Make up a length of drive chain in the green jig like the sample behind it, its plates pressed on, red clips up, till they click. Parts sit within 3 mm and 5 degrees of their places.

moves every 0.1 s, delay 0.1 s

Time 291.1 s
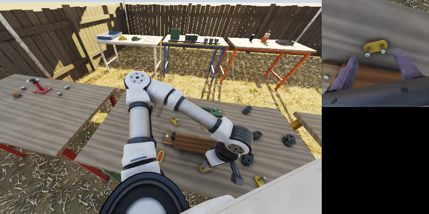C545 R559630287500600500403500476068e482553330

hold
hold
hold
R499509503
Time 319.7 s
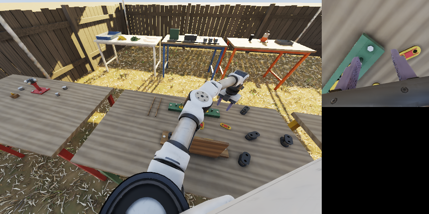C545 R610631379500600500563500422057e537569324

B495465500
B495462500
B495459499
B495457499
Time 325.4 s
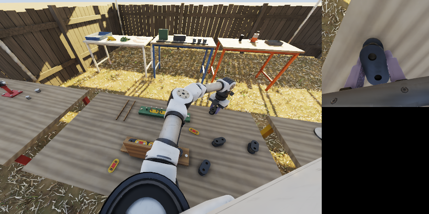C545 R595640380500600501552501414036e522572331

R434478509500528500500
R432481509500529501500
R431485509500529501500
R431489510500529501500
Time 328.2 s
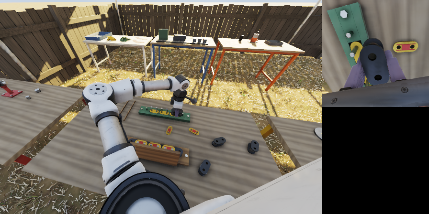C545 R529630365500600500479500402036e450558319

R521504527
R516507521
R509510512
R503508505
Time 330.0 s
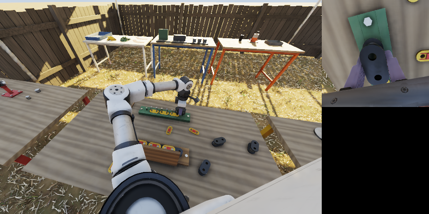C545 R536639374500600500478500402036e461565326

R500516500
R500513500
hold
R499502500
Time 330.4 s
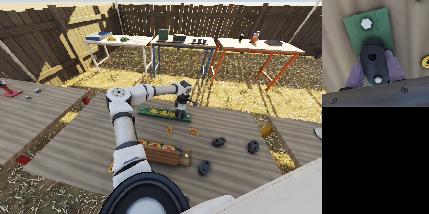C545 R536645374500600500478500402036e462568327

hold
hold
R500503500500501500510
hold
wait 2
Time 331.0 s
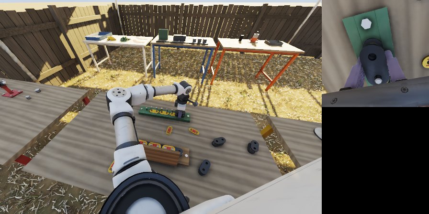C545 R536645374500600500478500403036e462568327

hold
hold
hold
hold
R499488500
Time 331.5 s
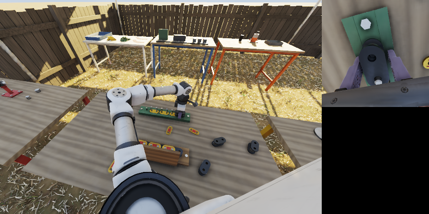C545 R536646374500600500477500403046e462568327

R500475499
R504464497500499500500
R512464493500497500510
R527472485500492500500
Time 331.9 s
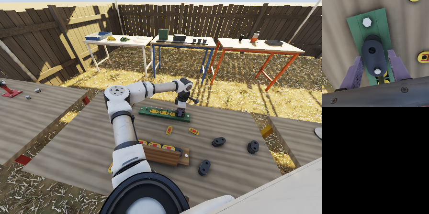C545 R537638374500600500478500402046e461564326

R542483476500486500500
R553493470499482500500
R559498467499479499500
R561499466500477499500
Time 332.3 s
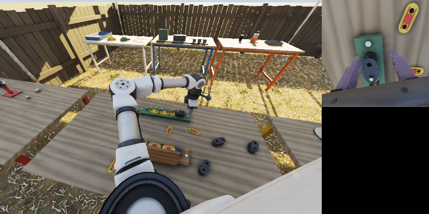C545 R551629366500600500495500400056e470559329

R561499466500477500500
R560499465499477500500
R560501465499477500500
R560503466500477499500
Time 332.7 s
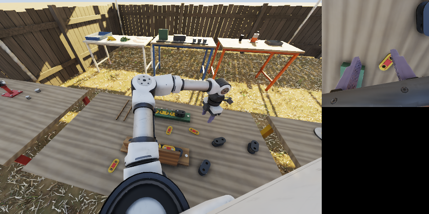C545 R576629352500600500526500404056e489557332

R561504466500477499500
R561506466500477500500
R560507466499477500500
R560509466500477499500
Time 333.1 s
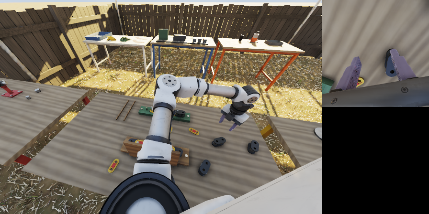C545 R600631338500600500556500417056e512557331

R559510466500478499500
R557510467500483500500
R552510471500488500500
R540508477500494499500
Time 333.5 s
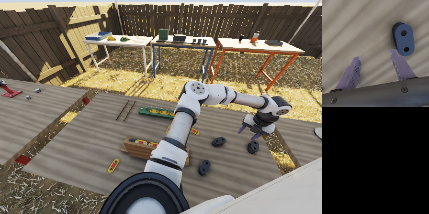C545 R624634324500600500577500437056e535561324

R527505485
R513502493
R505501498500500500500
hold
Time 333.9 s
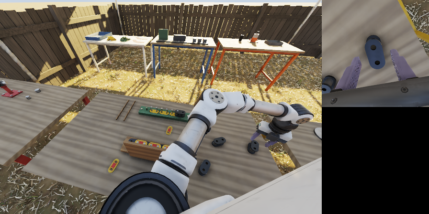C545 R637637317500600500581500441056e547564318

hold
hold
R497508498
R494517497
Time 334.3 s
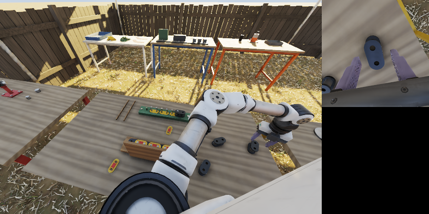C545 R637637317500600500581500441056e547564318

R494527496
R496531497
R498528498
R499520500
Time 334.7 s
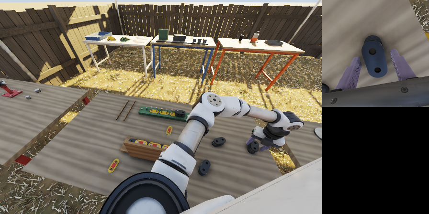C545 R635648316500600500581500441056e546568319

R500510500
hold
hold
R500499500500499500469
hold
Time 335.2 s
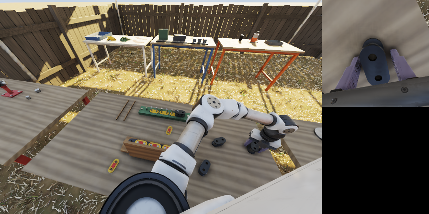C545 R634652315500600500581500441056e547571319

R500500500500500500500
hold
hold
hold
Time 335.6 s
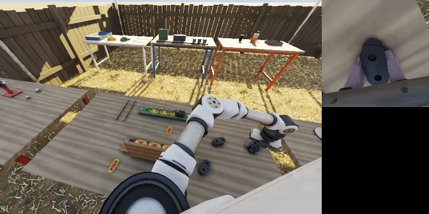C545 R635652315500600500581500441036e547571319

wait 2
R497490502
R491480506500501500500
R478475515500505499500
R464477523500510500500
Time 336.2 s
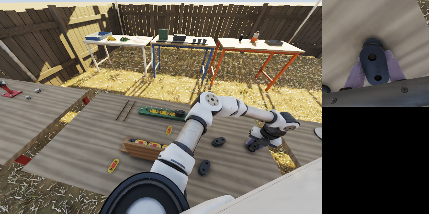C545 R632647317500600500580500441036e545569320

R453480532500514500500
R448482535500517500500
R445484537500518500500
R444485537500518501500
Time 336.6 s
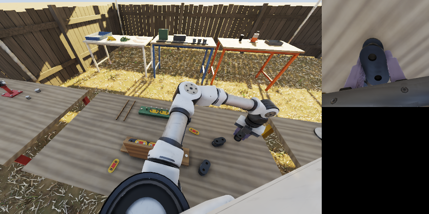C545 R613639330501600500567499425036e527563328

R443487538501518501500
R443489537501519500500
R443490537500519500500
R444491538500518501500
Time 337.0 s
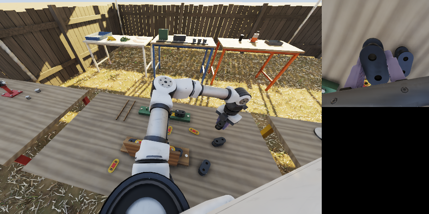C545 R590634345501600500545500411036e505559332

R444490538500518501500
R444490537500518500500
R443490537500519500500
R443491537501519500500
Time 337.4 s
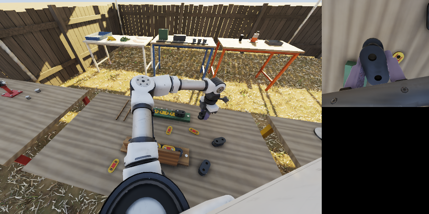C545 R568631360500600500521500402036e485558332

R444493538501519500500
R443496538501518501500
R443499538500518501500
R443500537500517500500
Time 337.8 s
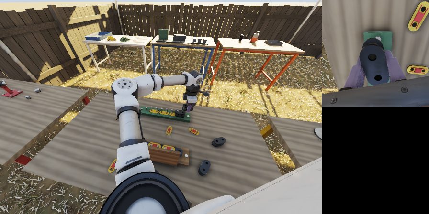C545 R545629375500600500495500400036e470559328

R446502536500513500500
R451503532501508501500
R463504525501504501500
R475503517
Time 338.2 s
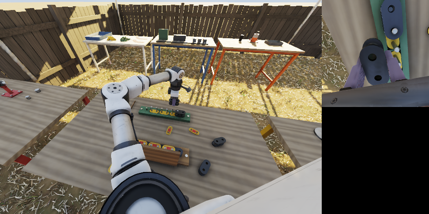C545 R524630389500600500479500402036e461562326

R487501508
hold
R500499500
hold
hold
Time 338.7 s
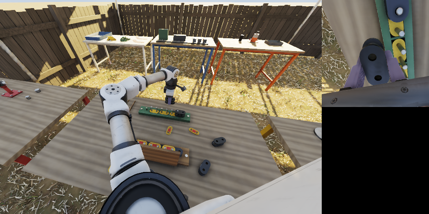C545 R519631392500600500478500402036e459563325

R500499488500499500500
R499498476
R498498468
R497500469
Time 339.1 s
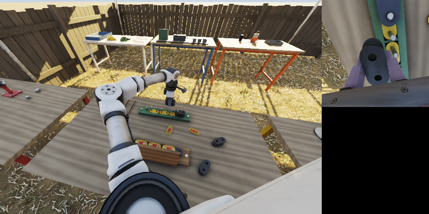C545 R519630386500600501479501402036e456562323

R498504477
R499507487
R500508495
R500508499
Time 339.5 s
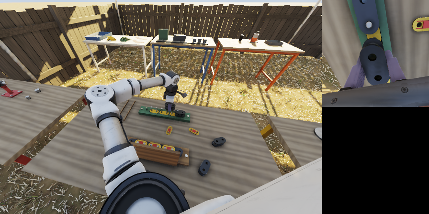C545 R518632378500600500479500402036e450561320

R500508500
R500508500
R500505500
hold
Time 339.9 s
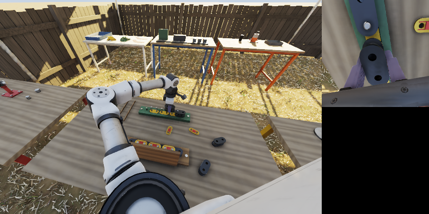C545 R518636378500600500479500402036e450562320

hold
R500510500
R500521500
R500525500
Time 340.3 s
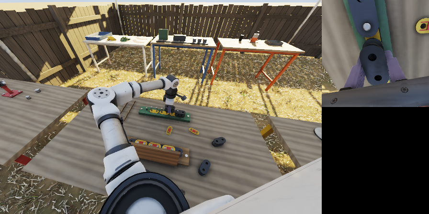C545 R518639378500600500479500402036e450563320

R500519500
R500510500
R500503500
hold
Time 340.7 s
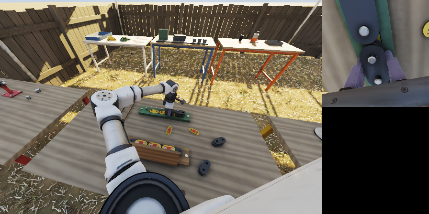C545 R518645378500600500479500402036e450568321

hold
R500502500500500500510
hold
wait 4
R500499500
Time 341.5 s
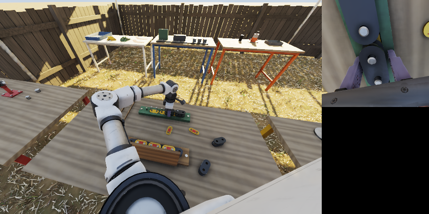C545 R518646378500600500479500402046e451568321

hold
hold
hold
R500489500
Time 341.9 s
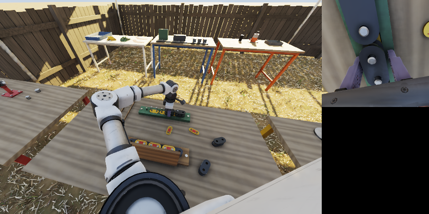C545 R518646378500600500479500402046e450568321

R500477500
R502467498
R507465494500499500510
R519471486500497500500
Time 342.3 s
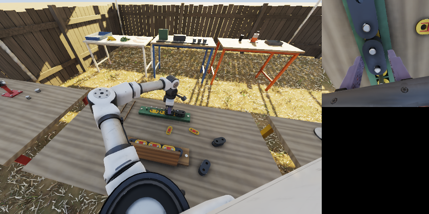C545 R518636378500600500479500402046e450564320

R532481477500494500500
R543491469499492500500
R549495465499490500500
R552498462500489500500
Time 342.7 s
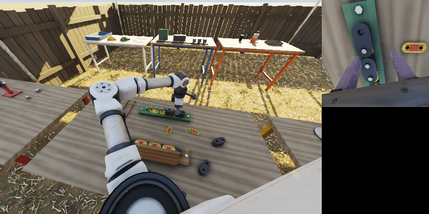C545 R532629368500600500488500401056e454558322

R553499461500489500500
R553501461500489499500
R552503462499489499500
R552505462499489499500
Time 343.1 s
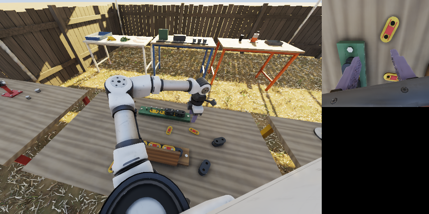C545 R553629352500600501504501400056e466555326

R552507462499489500500
R552509462500489500500
R551511463500489500500
R548512466500491499500
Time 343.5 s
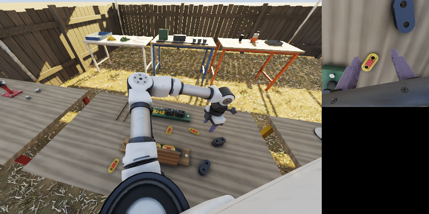C545 R574632337500600500519500402056e483555331

R543511469500494499500
R533509476
R523506483
R511503492
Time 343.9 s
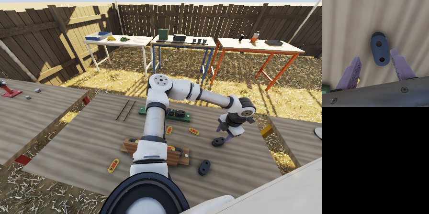C545 R590636326500600501526501404056e501557332

R504501497499500500500
hold
hold
hold
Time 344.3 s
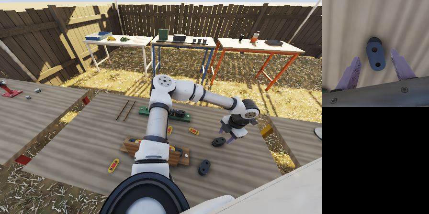C545 R592637324500600500526500404056e504558332

R495508500500501500500
R491517499500502500500
R490527499
R493531499
R496528499
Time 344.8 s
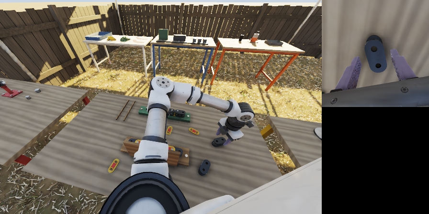C545 R589643324500600500525500403056e502561333

R498521499
R500511500
hold
hold
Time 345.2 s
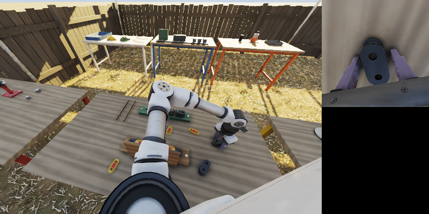C545 R588652324500600500525500403056e502565333

hold
R500499500501501500469
hold
R500500500500500500500
hold
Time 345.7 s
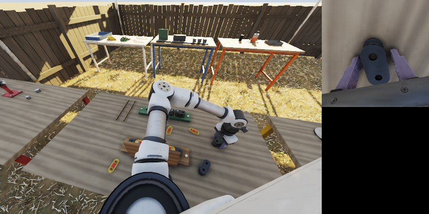C545 R588651324500600501524501403056e503565333

hold
hold
hold
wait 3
R497489502
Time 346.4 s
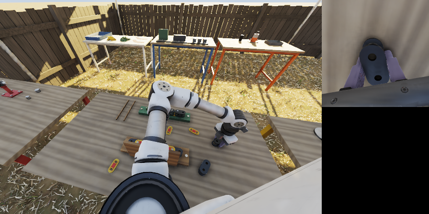C545 R588652324500600500524500403036e502565334

R492479506500501500500
R479473517500503500500
R466476527500505500500
R455477537500507500500
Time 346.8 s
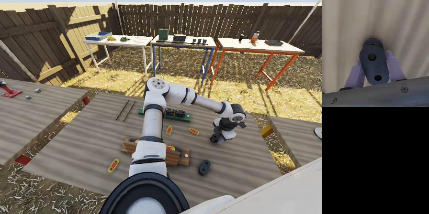C545 R582644328500600500522500402036e498561333

R450479541500508500500
R448479543500509500500
R448479543500509500500
R448479543501509501500
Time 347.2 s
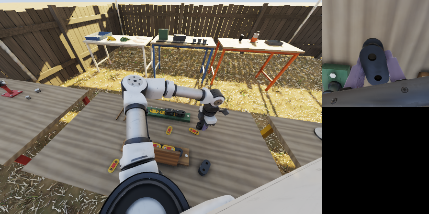C545 R563635345501600500510500401036e478557330

R448480543501508501500
R447485543500509500500
R446491544500509500500
R445497545500509500500
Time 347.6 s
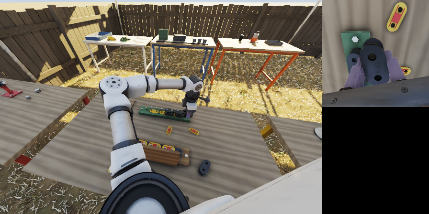C545 R541629362501600500498500400036e462555325

R446498545501509501500
R446499545501509501500
R446500544501509501500
R448502543500507500500
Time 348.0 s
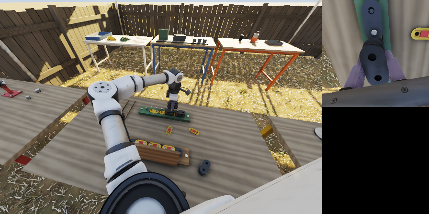C545 R519628380500600500485500401036e453557321

R453504539500505500500
R464504530
R476503520
R489501510
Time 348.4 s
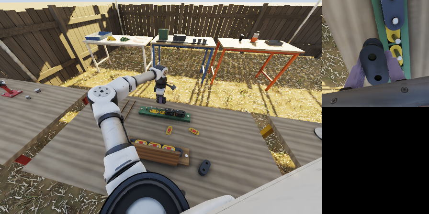C545 R502630395500600499480499402036e451562320

hold
hold
hold
hold
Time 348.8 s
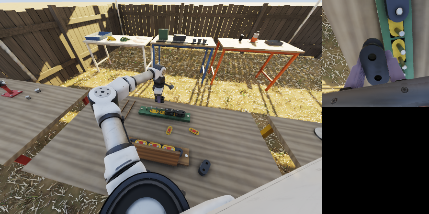C545 R500630396500600500480500402036e451562321

R499499489
R498499477
R497499469
R498500468
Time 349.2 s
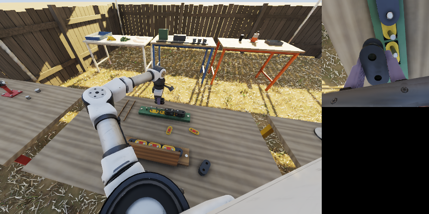C545 R500630390500600500480500402036e448561319

R499504477500500500500
R499507487
R499508495
R500508498
